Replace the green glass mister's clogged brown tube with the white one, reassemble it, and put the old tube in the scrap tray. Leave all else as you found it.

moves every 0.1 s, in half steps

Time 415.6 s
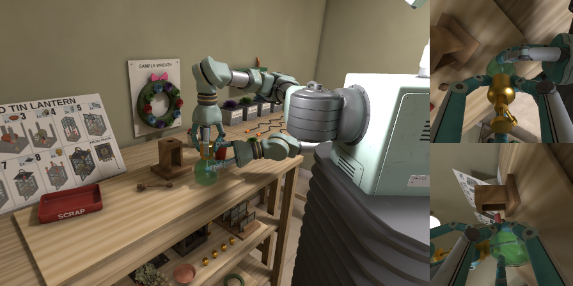C521 R497594448402521498519585450049t500492647i509503647m430539648e624580450 L495581439501600500591500541037t500526646i523486646m476486646e556535470

L501496498502650501500
L501496498502658501500e515426494
L501496498500660500500t500479490i476515486m526515486
L501496498500662500500t500477489i474516484m528516484
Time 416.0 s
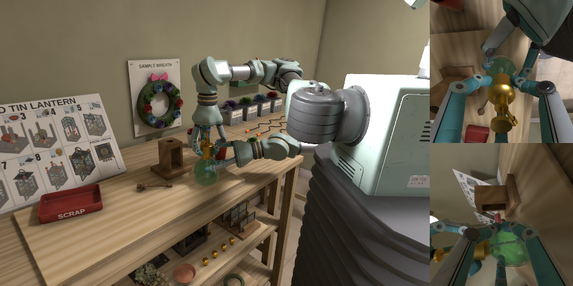C521 R496594448402521498519585450049t500492647i509503647m430539648e624581450 L495581439501600500591500459037t500526646i523486646m476486646e558523469

L501496498500662500500t500475487i471518481m531518481e506424487
L501496498502662501500
L503496500502662501500
L503496500502662501500i471518482e499426479
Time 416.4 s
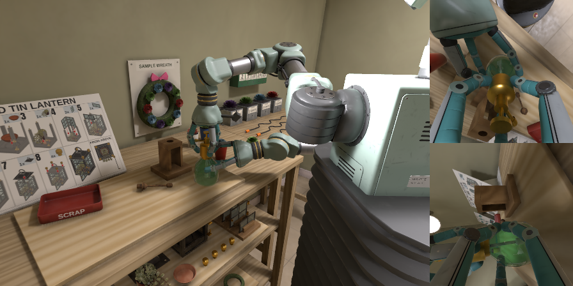C521 R496594448402521498519585450049t500492647i509503647m430539648e624581450 L495581439500600500527500404036t500526646i522486646m477486646e558511467

L503496500500662500500
L501496498500662500500
L501496498500662500500e489426473
L503496500500662500500
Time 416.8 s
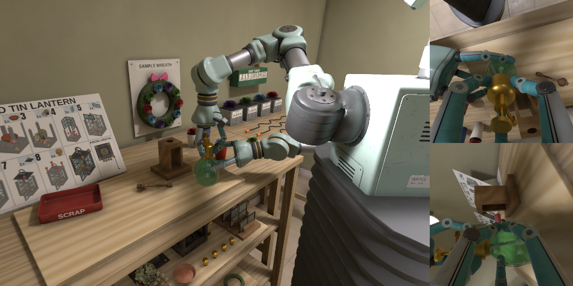C521 R496594448402521498519585450049t500492647i509503647m430539648e624581450 L495581439500600500444500417036t500526646i522486646m477486646e557500463

L503496500500662500500
L504496498502662501500e479426462
L504496498502662501500
L504496498500662500500e468426454
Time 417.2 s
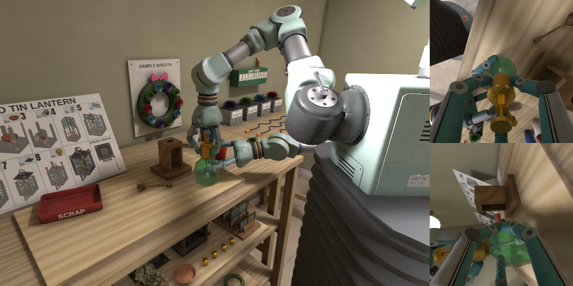C521 R497594448402521498519585450049t500491647i509503647m430539648e625580450 L495581439500600500401500489036t500526646i523486646m477486646e554488457

L504496498500662500500
L503496500500662500500
L504496498500662500500
L504496498500662500500e448434437
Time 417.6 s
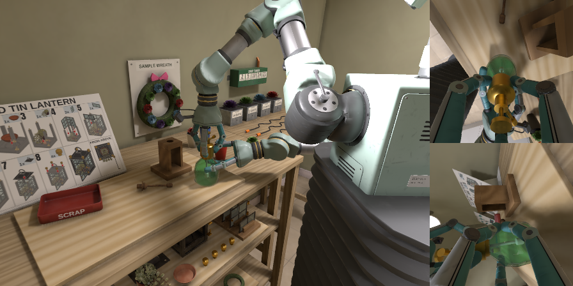C521 R497594448402521498519585450049t500491647i509503647m430539648e625580450 L495581439500600500428500569036t500526646i523486646m477486646e548477449

L504496498500660500500
L504496498500648500500
L503496500500632500500
L503496500500610500500
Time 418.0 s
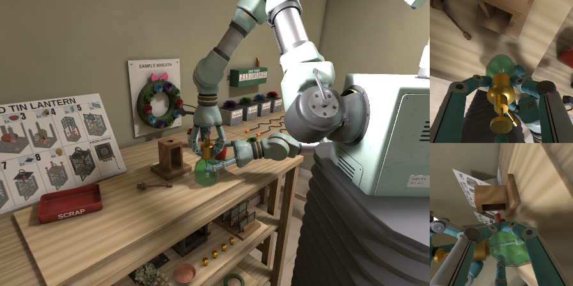C521 R497594448402521498519585451049t500492647i509503647m430539648e625580450 L495581439500600500497500600036t500525646i522485646m476487646e539467439

L503496500500586500500i472520482
L504496498500556500500
Li474522482m532516482
Ri498502500
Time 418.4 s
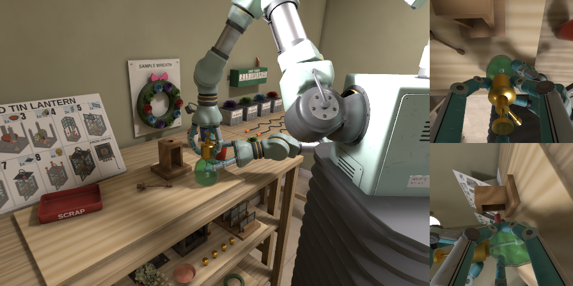C521 R497594448402521498519585450049t500491647i508502646m430538648e625581450 L495581439499600500527500596036t500525646i519484645m473490646e535464434

Ri497504501 Li477523482m535513481
Ri495506501
Rt500501499i492509501 L504498495i478524483m536512481
Rt500502498i490509500 Lt500481491i481515488m528509487
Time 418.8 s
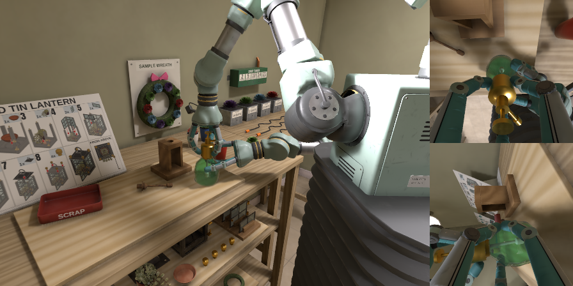C521 R497594448402521498519585450049t500491647i510502648m431538648e625581450 L495581439500600500528500596036t500526646i520485645m473489646e535464434

Ri489508498 L504498495500500500500t500493498i493506497m510504497
L504496495500498500500t500501500i500499500m499501500
Lt500502500i501499500m498500500
Lt500503500i502499500m497499500
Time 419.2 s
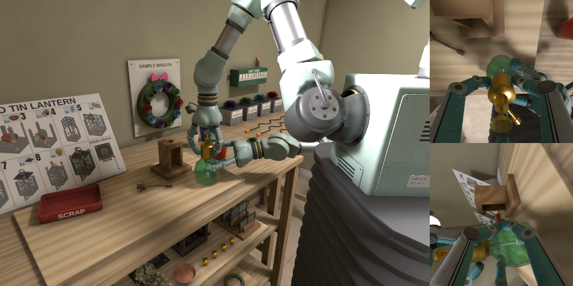C521 R497594448402521498519585450049t500492646i510502649m432538649e625581450 L495581439500600500527500596042t500529647i522483646m472489647e535464433

L504498495500498500500t500503500i502499500m496498500
L503498497t500507500i507498500m496495500
Li508498500m498495500
Li506500500m500496500
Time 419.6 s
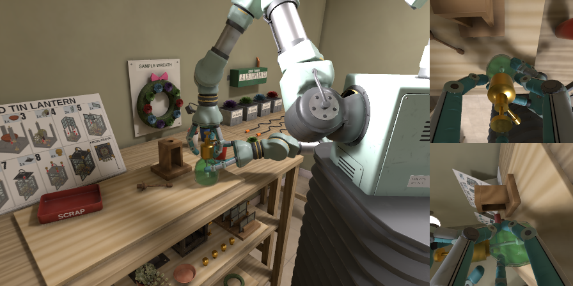C521 R497594448402521498519585451049t500492646i510502649m432538649e625580450 L495581439500600500527500596054t500535647i529481646m468484647e535464433

Rt500500501i496503497m493504497
Rt500501501i496506498m484509492
Ri494508497m485509491
Ri492508497m487508491
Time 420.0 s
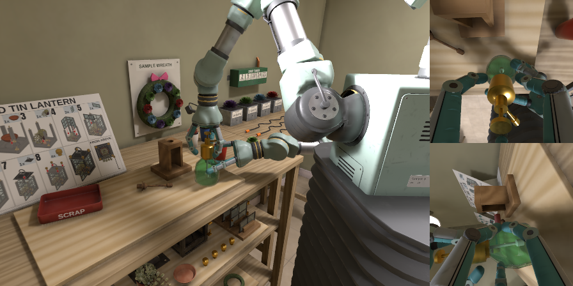C521 R496594448402521498519585451059t500492647i508504646m417546641e625580450 L495581439500600500527500596055t500536647i531482646m469483647e535464434

Rt500500499i491508496m495503496
Ri492506498m495503496
Ri496502501m497502498
Ri498498501
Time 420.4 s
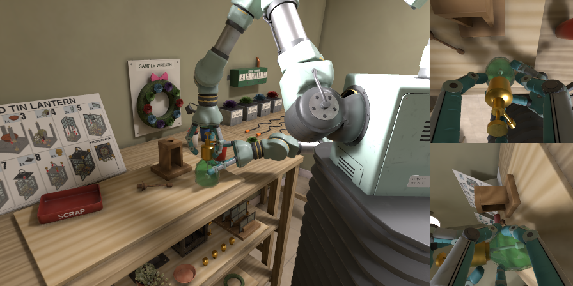C521 R497594448402521498519585451060t500492646i502507645m414549639e625580450 L495581439500600500527500596056t500536647i531482646m468482647e535464433

Ri502494502m501500500 Lm501500500
Ri507492503m503499502
Ri508494502m503498502
Ri503499500m502499501
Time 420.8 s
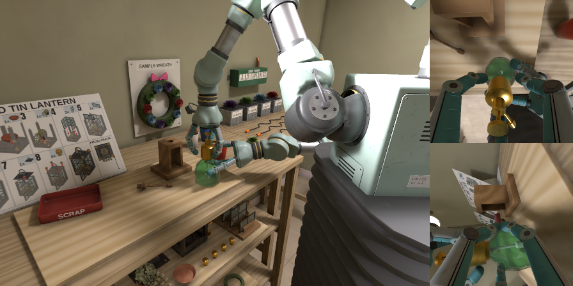C521 R496594448402521498519585451060t500491647i509501648m416547640e624580450 L495581439500600500527500596056t500536647i531482646m469482647e535464433

Ri500502499m500500499
Ri498502499 Lm501500499
Rm499501499
Ri499500499 L503492497
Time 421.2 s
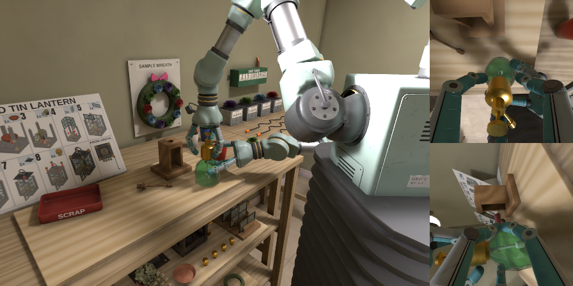C521 R496594448402521498519585450060t500492646i508504647m416548639e624580450 L495581439500600500527500596056t500536647i531482646m469482646e535464434

R503496500 L503468497
R506496502 L503436497
R526494503 L501398498500502500500
R550488502 L498378496m501500500
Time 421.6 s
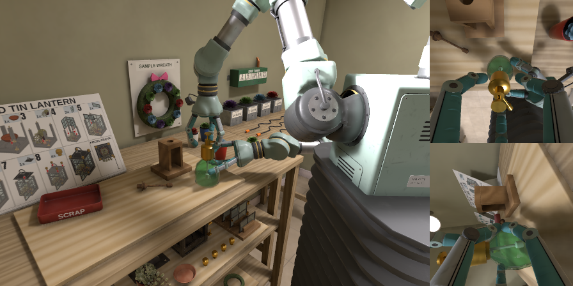C521 R497594448402521498519585450060t500492646i508504647m416548639e625580451 L495574439500600500527500596055t500536647i531482646m469482646e540461431

R578472502 L469388485500488500500
R598454503 L433416471500472500500
R615444501e606496537 L396450459500458500500m500500501
R621444500e615490537 L374478455500450500500
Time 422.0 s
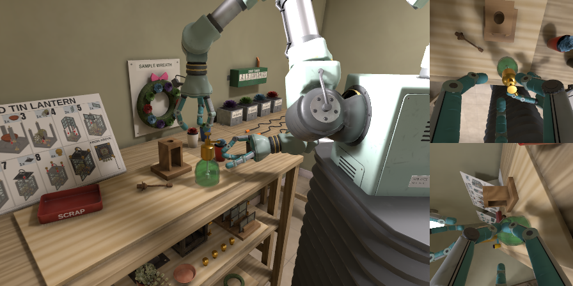C521 R513588449402521498519585450060t500492646i508504647m416548639e638582455 L485559435500600500513500599055t500536647i531482646m469482647e542458427

R612456498e607488530 L365500450500446500500
R596468496 L367514448500444500500
R565480496 L377536452500448500500
R537488496 L393564457499454502500
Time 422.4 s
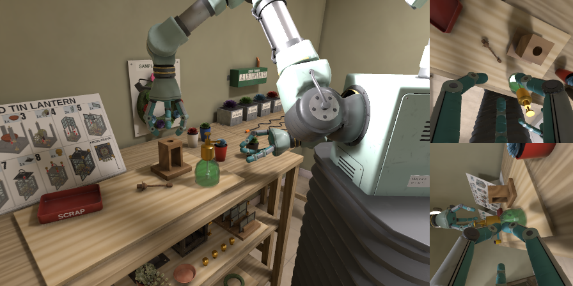C521 R526583449402521498519585450060t500492646i508504647m416548639e653581458 L466561429501600500487500599055t500536647i531482646m469482647e525463428

L420594468499466502500
L446614477500478503500
L473610489
L491592492500494503500
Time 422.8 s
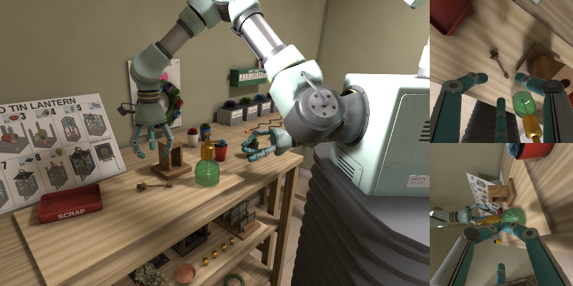C521 R528583449402521498519585450060t500492646i508504647m416548639e654581458 L455579425500600500472500596055t500536647i531482646m469482647e509473431

L499560494
L503534497
L503514497
hold
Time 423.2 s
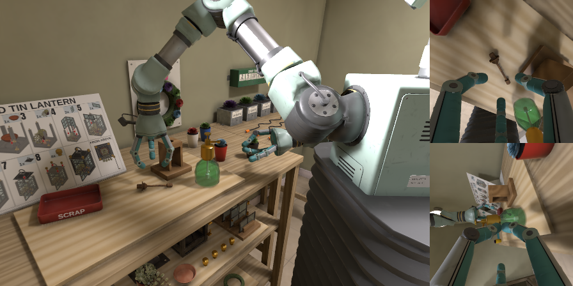C521 R528583449402521498519585451060t500492646i508504647m416548639e655581458 L455585425500600500471500596055t500536647i531482646m469482647e505477432

hold
hold
hold
Rt500476500i522513499m553470507 L503504497500502500500t500495500i496502500m505503499
Rt500470500i529517499m546474507 L501514498
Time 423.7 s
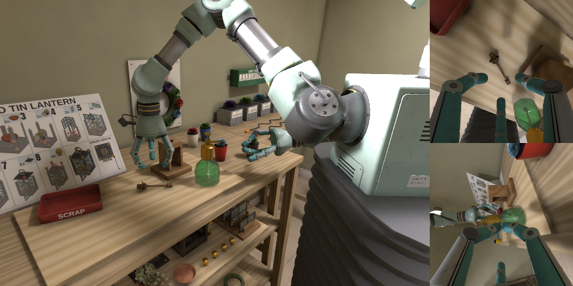C521 R528583449402521498519585450057t500486647i512507647m428541646e654581458 L455586425500600500472500596053t500535647i530482646m470482647e505478432

Rt500468500i532519500m526485501 L500526497500504500500t500495500i496502500m505503500
Rt500467500i529517500m494504498 L498536496500504500500t500495500i496502500m504503500
Rt500468500i527515500m482511500 L498546496500506500500t500495500i497502500m504503500
Rt500470499i525515499m478513499 L498552496t500495500i497502500m504503500
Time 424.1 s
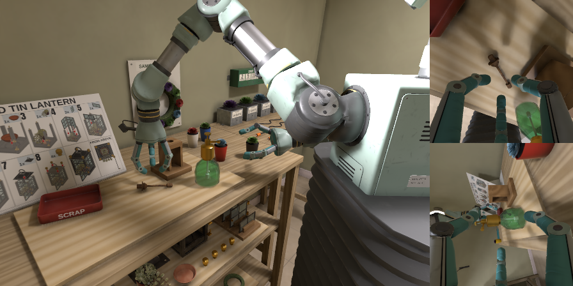C521 R528583449402521498519585450102t500441648i550529648m448530647e654581458 L454591424500600500474500597040t500528647i525485646m476486646e502480432

Rt500478499i519511499m482511499 L500556497t500495500i497502500m504502500
Rt500489500i513507499m488507499 L501556496t500495500i497502500m504502500
Rt500495500 L503550497t500495500i497502500m504502500
Rt500496499i502501500 L503544497t500495500i497502500m504503500
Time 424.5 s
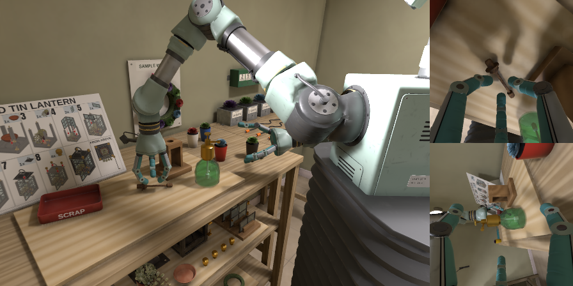C521 R528583449402521498519585450142t500420647i571541646m429541646e654581458 L454600424500600499475501597030t500521646i522487646m481489646e497485432

Rt500497499 L501532498t500495500i496502500m504503500
Rt500499500 L503524497t500495500i496502500m504503500
L501514498t500495500i496502500m504502500
Lt500495500i496502500m504502500
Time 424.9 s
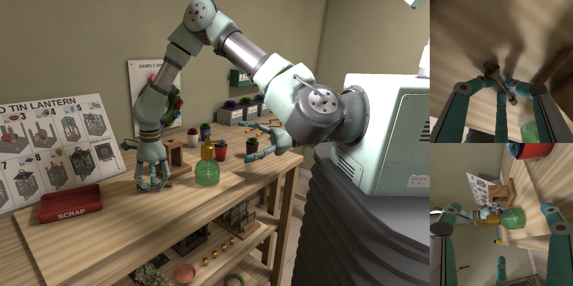C521 R528583449402521498519585450142t500417646i571541646m429541646e654581458 L454605424500600500475500597018t500515647i517490646m485492647e494488431

Lt500495500i496502500m504502500
Lt500495500i496503500m505503500
Lt500501500i496503500m500501500
Li496503500m499500499
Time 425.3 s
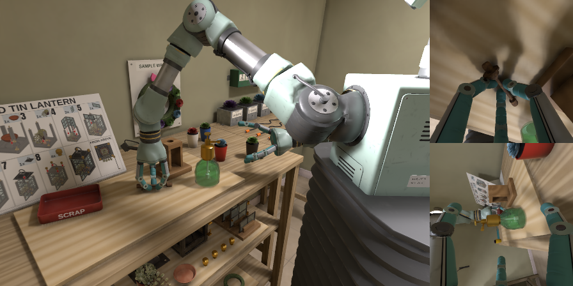C521 R528583449402521498519585450142t500418647i571541646m429541646e654581458 L454606424500600500475500597011t500511647i514492647m488493647e494489431

Lt500501499i496503500
L503492497i495503500
L503470497t500497499i498502499m503502499
L500444497500498500500t500492497i494504495m509505496
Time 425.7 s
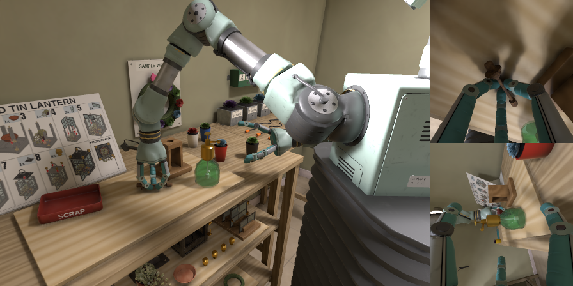C521 R528583449402521498519585450142t500418647i571541646m429541646e654581458 L454605424500600500475500597009t500513647i509494647m488493646e494488431

L483416489500494500500t500489495i490507492m513508493
L462402477500490500500t500489494i489507492
L429416460500486500500t500489494i492507494m507507495
L402442446500484500500i493507496
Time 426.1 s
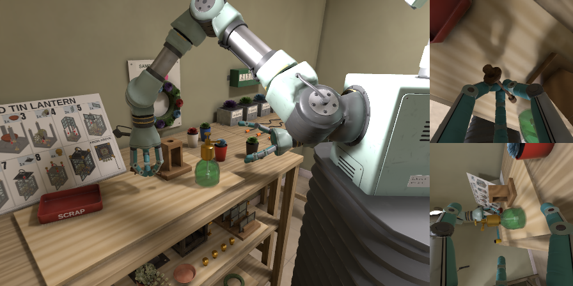C521 R528583449402521498519585450142t500418647i571541646m429541646e654581458 L449592422500600500471500596003t500511646i507495644m493494644e498483430

L382472435500484500500m506508496
L373488431500486500500
L371494431500486500500
L373496431502486501500i494508495
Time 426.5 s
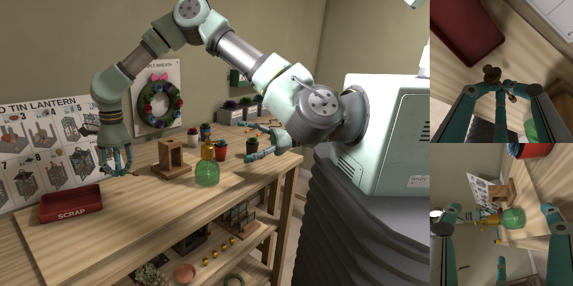C521 R528583449402521498519585450142t500418647i571541646m429541646e654581458 L430589412501600500463500593003t500511646i506495645m493494645e486489422

L373496431502486501500
L378498432500486503500t500490495i494509495m506509495
L396500441499488502500
L419504454
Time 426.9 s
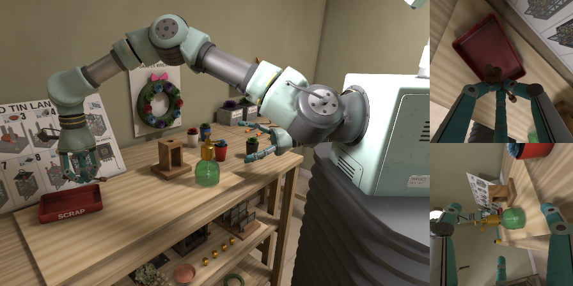C521 R528583449402521498519585451142t500418647i571541646m429541646e655581458 L410589402501600500456500590003t500512646i507496645m493495645e474502412

L449502471
L473500483502498501500t500489494i495508495m505509495
L489498491502498501500
hold
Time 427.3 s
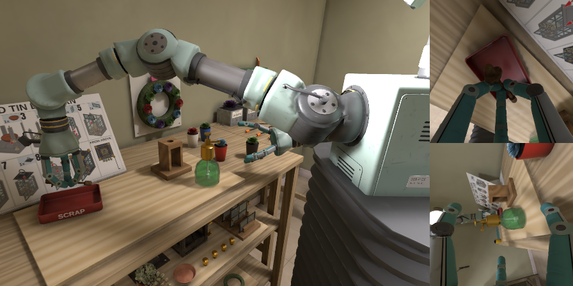C521 R528583449402521498519585450142t500418647i571541646m429541646e655581458 L403590398501600500454500589002t500512646i507496644m493496644e470508406

hold
Lt500488494i496507496m504508496
hold
hold
L505516497500492500500
